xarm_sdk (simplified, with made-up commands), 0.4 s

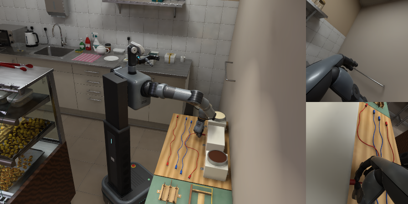R 424 -433 33, 40 6 -92, -91 -8 -40, 0, tips 17 36 108, 24 53 109, 6 45 67, -13 42 59. L 548 270 443, 30 -93 -23, -89 -19 -42, 96, tips 17 13 122, 29 -106 123, 6 -107 125, -18 -107 121. Base. Camera -1001 -1312 1254, 61 62 -49, 73 -68 3
right.set_servo_cartesian([423.9, -432.9, 33.5, -156.3, 1.3, -84.4])
right.set_gripper_position(0)
right.move_thumb(17.0, 35.9, 107.6)
right.move_index(24.5, 53.0, 109.0)
right.move_middle(5.6, 44.7, 66.9)
right.move_ring(-13.4, 41.9, 59.5)
left.set_servo_cartesian([548.4, 270.1, 442.9, -117.9, -61.3, -137.0])
left.set_gripper_position(850)
left.move_thumb(16.8, 12.6, 122.0)
left.move_index(29.1, -106.0, 123.5)
left.move_middle(5.6, -106.9, 124.6)
left.move_ring(-18.0, -107.0, 121.0)
base.move(0.0, 0.0, 0.0)

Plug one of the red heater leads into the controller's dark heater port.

right.set_servo_cartesian([429.8, -441.2, 33.0, -156.4, 1.3, -84.9])
right.set_gripper_position(4)
right.move_thumb(18.0, 39.6, 106.3)
right.move_index(24.5, 49.3, 107.3)
right.move_middle(5.6, 44.6, 67.0)
right.move_ring(-13.4, 41.9, 59.6)
left.set_servo_cartesian([548.5, 270.4, 442.8, -117.9, -61.3, -137.0])
